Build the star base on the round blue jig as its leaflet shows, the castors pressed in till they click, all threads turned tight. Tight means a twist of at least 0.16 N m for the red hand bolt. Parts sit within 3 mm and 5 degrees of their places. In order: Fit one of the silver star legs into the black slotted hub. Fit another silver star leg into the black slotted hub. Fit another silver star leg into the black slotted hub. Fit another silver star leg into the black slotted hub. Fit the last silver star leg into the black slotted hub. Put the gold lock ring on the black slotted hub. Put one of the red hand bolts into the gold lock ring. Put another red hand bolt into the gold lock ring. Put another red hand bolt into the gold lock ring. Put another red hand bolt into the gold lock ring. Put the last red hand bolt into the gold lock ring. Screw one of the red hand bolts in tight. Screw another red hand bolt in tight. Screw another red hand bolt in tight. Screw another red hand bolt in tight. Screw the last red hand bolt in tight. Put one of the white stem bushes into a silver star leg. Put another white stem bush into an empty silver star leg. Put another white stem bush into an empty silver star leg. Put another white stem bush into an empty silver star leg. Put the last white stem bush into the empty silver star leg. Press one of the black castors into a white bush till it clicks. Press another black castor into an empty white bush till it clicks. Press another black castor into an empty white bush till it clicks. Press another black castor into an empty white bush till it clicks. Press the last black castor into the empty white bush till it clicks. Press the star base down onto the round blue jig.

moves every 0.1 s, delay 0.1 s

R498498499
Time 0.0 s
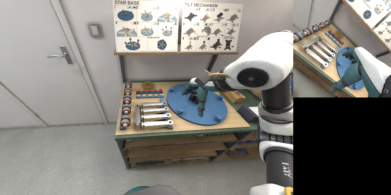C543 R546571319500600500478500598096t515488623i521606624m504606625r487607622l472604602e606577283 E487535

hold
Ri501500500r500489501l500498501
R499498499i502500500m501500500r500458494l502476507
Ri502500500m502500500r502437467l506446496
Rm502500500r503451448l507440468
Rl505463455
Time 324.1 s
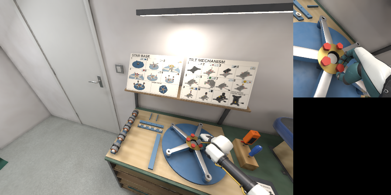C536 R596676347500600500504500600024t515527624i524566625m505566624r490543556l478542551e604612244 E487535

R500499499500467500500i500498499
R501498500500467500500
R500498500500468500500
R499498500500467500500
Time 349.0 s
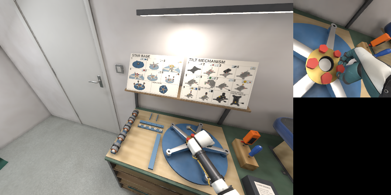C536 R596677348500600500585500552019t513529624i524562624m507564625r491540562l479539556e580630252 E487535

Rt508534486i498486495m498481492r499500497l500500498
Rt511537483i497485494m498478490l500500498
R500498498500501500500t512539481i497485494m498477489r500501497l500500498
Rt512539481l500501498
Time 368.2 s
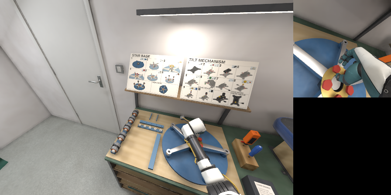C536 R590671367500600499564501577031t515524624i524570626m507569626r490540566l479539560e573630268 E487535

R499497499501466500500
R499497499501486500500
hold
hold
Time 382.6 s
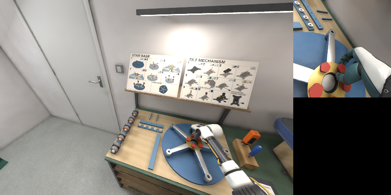C536 R589677367500600500475500597028t515525624i524568625m507569625r490540565l478539559e589621265 E487535

R500498501500460500500t500504500i500496500m500496500
R499498500500462501500
R499497500500463501500t500501500i500501500m499500500
R498497499500467500500t501516495i499493498m499493497r500500499l500500499
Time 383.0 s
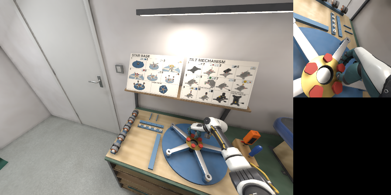C536 R590677368500600500427500569024t515528624i524566625m507566625r490540566l479539559e589614277 E487535

R498497499501480500500t503533486i498484494m499485493r500500497l501500497
R498498499500498500500t505541479i497478492m499481491
R499497499500517500500t504539480i497480492m500484492r500500497l501501497
R499497499500531499500t504538481i497480493m500484493r500500497
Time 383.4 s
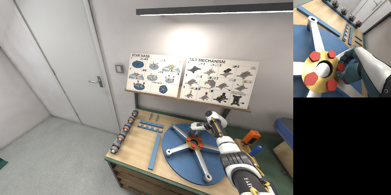C536 R590677367499600500411499545018t516531623i524565624m505563623r490540563l479539557e585610287 E487535

R498497499500538499500t503534484i498482494m501486494l500500498
R498498499500540500500t502530487i498484495m500488495r500500497l500500498
R498498500501540500500t502525490i498487496m501490496l500500498
R498498500501540500500t501518495i499491498m500494498r500501497l500501498
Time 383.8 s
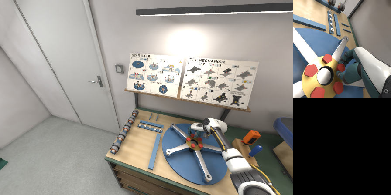C536 R590677368500600499442501582018t515531623i524565625m506563624r491540560l479540554e590616272 E487535

R498498500500541500500t500513496i499493498m500496499l500501498
R498498500500541500500t500509498i499496499m500498500r499501498
R498498500500543499500t502507498i499497499m500499499r499501499l500501499
R499499500500546499500t503509498m500498499
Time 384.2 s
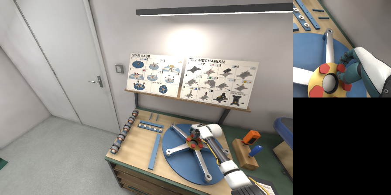C536 R590677368498600500495500600020t514529624i524565625m506564625r490541557l479541552e587623264 E487535

R499499500499550499500t503512497i499495499m500496499r500502499
R499498500499552499500t504519494i499491497m500493497
R499499500499554499500t504521493i498490497m500491497
R499499500499555499500m500492497
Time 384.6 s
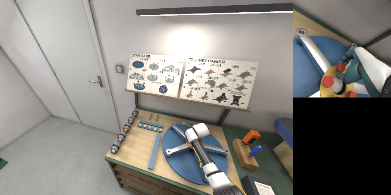C536 R590677368498600500559501581020t514530624i524565625m506565624r490543556l478542551e572630267 E487535

R499498500499556499500t504521493i498490497m500491497
R500498500499555499500
R500498500499552499500m500492497
R499498500498547499500
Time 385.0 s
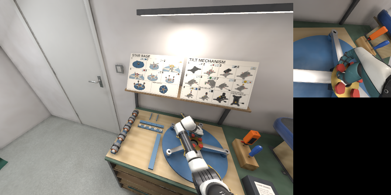C536 R590677368498600501599501517020t514530624i523565625m506564624r490543556l478542551e557627282 E487535

R499498499498542499500t503515495i499493498m500494498
R499498499499526500500t501505499i500498500m500498500
Rt500499500i500501500m500501500
Rt501497500i500503500m500503500
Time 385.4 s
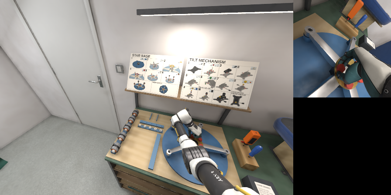C536 R590677368500600500593501463020t514529624i524565625m506564625r490543556l478542551e551616298 E487535

hold
hold
Rt500499500i500499500
hold
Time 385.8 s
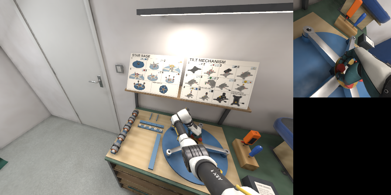C536 R590677368499600500592501462026t514526624i524568625m506566624r490543556l478542551e551615299 E487535

hold
hold
R500498498m500502500
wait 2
R500498498500484500500
R500498498500468500500m500503500
R500499497501458500500
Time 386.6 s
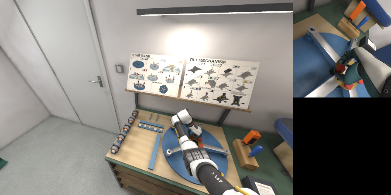C536 R590677367499600500597501475026t514526624i524567625m506566624r490543556l478542551e552617296 E487535

R500498498501453500500m500502501
R499498498501449500500t500499500i500501500m500500501r500499502l500499501
R499498499501448500500
R499498499501447500500m500499500l500500503
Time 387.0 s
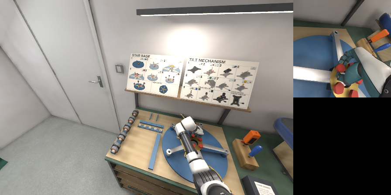C536 R590677367499600500592501540027t514526624i524567625m506569625r490542557l478541552e559629279 E487535

R499498499501447500500r500500503
R499498499501448500500t501500500r500500504l500500503
R499498499501449500500i500501500
R499498499501451501500m500501500
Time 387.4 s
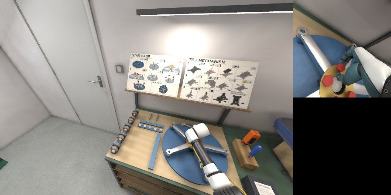C536 R590677367500600500541500591028t515525624i524568625m506568625r490542561l478541555e575630265 E487535

R500499500500454501500r500500502l500500502
R500498500500457501500
R500498500500459501500r500499501
R500498500500459501500r500499501l501499501
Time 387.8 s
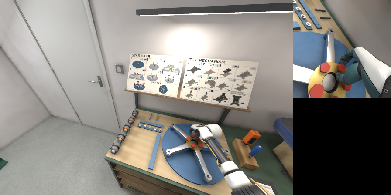C536 R590677367500600500478500598029t515525624i524569625m506569625r490542563l478541557e588622264 E487535

R500498500500460501500t500504500i500496500m501496500r500498503l501498503
R500498500500459501500r500499503
R500498500501459500500i500496500m500496500
R498497499501470500500t501505499i499497499m500497499r500500499l500500499
